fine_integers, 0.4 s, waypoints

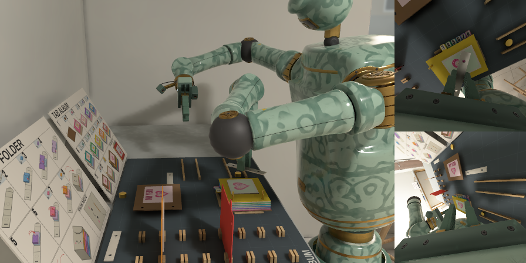R 474 -258 978, -1 77 -63, 1 -63 -77, 22. L 323 -13 889, 0 -1 -100, -67 -75 1, 19. Base. Camera 521 1000 1266, -6 -96 -26, -100 7 0
47413,-25754,97762,-22577,-133,96,2190,32265,-1317,88906,29220,-11138,61,1891,0,0,0

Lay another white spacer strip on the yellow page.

47403,-25747,97751,-22586,-133,98,2190,32444,6122,87999,30995,-4297,21,0,2,-7,-5
